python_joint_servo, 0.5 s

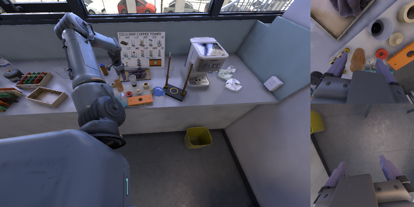R joints 17 0 3 83 -5 -100 3, 530 -256 947, 0 0 -100, 0 -100 0, 94. L joints 38 121 -99 75 -38 36 95, -2 817 1117, 0 0 -100, 57 -82 0, 80. Torso joints 594. Base. Head 81 55. Camera 172 71 1717, 9 57 -82, 99 -16 0
right.servo_j([0.298, -0.003, 0.047, 1.451, -0.095, -1.749, 0.049])
right.gripper.move(0.094)
left.servo_j([0.657, 2.105, -1.723, 1.306, -0.665, 0.627, 1.652])
left.gripper.move(0.080)
torso.move(0.594)
base.move(0.000, 0.000, 0.000)
head.move(1.409, 0.959)

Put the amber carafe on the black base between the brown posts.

right.servo_j([0.299, -0.003, 0.047, 1.448, -0.094, -1.747, 0.049])
left.servo_j([0.717, 2.161, -1.870, 1.390, -0.559, 0.586, 1.656])
torso.move(0.595)
head.move(1.407, 0.959)
